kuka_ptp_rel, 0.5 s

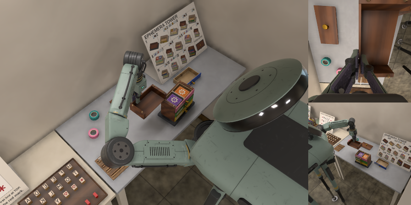R joints -61 109 69 115 -116 -100 28, 621 -9 999, 0 1 -100, -100 -3 0, 3. Torso joints 621. Base. Camera 56 503 2005, 39 -44 -81, -74 -67 0

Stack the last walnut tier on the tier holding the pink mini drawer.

PTP_REL {A1 14.75, A2 2.90, A3 0.13, A4 2.35, A5 -3.01, A6 2.40, A7 -18.32}
GRIP(0.2)
